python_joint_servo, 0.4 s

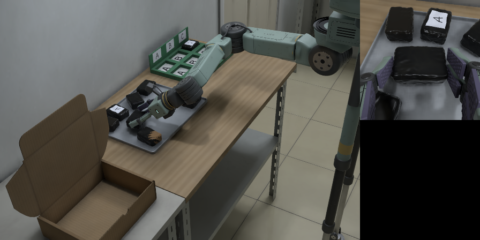R joints 10 87 -94 107 -147 88 91, 769 360 47, 79 11 -60, 14 -99 0, 75. Torso joints 617. Base. Camera -66 1415 999, 43 -68 -59, -86 -50 -5
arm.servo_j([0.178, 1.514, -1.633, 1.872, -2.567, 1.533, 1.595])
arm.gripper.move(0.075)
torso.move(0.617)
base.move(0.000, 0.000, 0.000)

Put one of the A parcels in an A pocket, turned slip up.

arm.servo_j([0.405, 1.592, -1.398, 1.982, -2.006, 1.462, 1.105])
arm.gripper.move(0.072)
